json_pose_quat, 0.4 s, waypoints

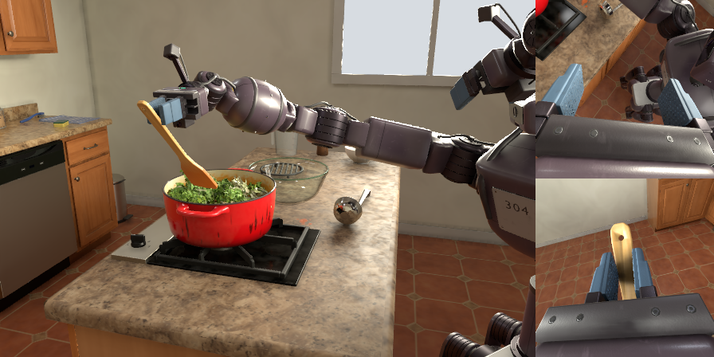R 979 -305 1305, 78 61 -13, 61 -79 0, 21. L 487 18 1344, -27 -76 -60, -96 28 8, 94. Camera 1195 527 1436, -45 -84 -30, -88 48 0
{"right": {"position": [0.979, -0.305, 1.305], "rotation": [0.214, -0.713, -0.242, -0.623], "gripper": 0.021}, "left": {"position": [0.487, 0.018, 1.344], "rotation": [0.379, 0.549, -0.705, 0.241], "gripper": 0.094}}

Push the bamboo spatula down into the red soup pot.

{"right": {"position": [0.972, -0.306, 1.305], "rotation": [0.216, -0.715, -0.239, -0.620], "gripper": 0.000}, "left": {"position": [0.486, 0.018, 1.344]}}
